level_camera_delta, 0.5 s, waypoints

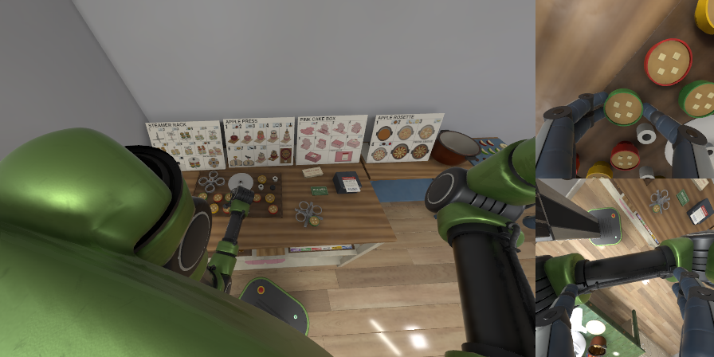R 301 206 18, 0 100 0, 54 0 84, 126, tips 0 -75 146, 12 74 147, -12 74 147. L -142 870 433, 0 100 0, -57 0 82, 43, tips 0 30 145, 12 -30 147, -12 -30 146. Base. Head 33 54. Camera 1706, 0 81 59, 100 0 0

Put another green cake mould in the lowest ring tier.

R500500500500500500500 L584449501500507500485t500488497i500511498m500511498 B500500500
